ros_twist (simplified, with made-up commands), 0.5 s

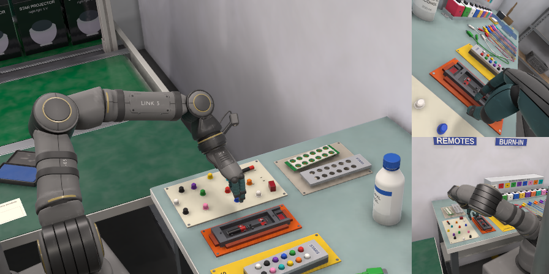R 460 59 52, 13 -4 -99, -15 -99 2, 7, tips 13 26 104, 13 53 105, 6 37 58. Base. Camera -159 -921 965, 41 73 -55, 84 -53 -8

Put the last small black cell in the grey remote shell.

twist: {linear: {x: 0.125, y: 0.163, z: -0.003}, angular: {x: -0.03, y: -0.24, z: 0.12}}
gripper: {position: 0.008}
thumb: {thumb_x: 0.000, thumb_y: 0.000, thumb_z: 0.000}
index: {index_x: 0.000, index_y: 0.000, index_z: 0.000}
middle: {middle_x: -0.001, middle_y: 0.000, middle_z: 0.006}
cmd_vel: {linear: {x: 0.000, y: 0.000}, angular: {z: 0.000}}
